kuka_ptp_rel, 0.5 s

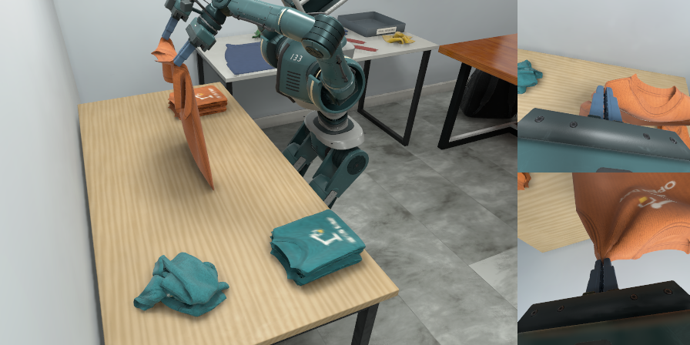R joints 148 27 -116 90 -69 76 -123, 513 -122 1220, 56 0 -83, 3 100 2, 3. L joints 145 33 -112 98 -81 70 60, 524 123 1217, 69 -7 -72, -7 -100 4, 4. Torso joints 332. Base. Camera 713 1262 1619, -29 -77 -57, -93 36 0

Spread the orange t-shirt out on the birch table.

R: PTP_REL {A1 4.49, A2 2.47, A3 1.03, A4 2.02, A5 4.11, A6 4.76, A7 10.11}
R: GRIP(0.0)
L: PTP_REL {A1 -1.27, A2 -3.08, A3 3.05, A4 -5.48, A5 1.98, A6 0.32, A7 -11.98}
L: GRIP(5.4)
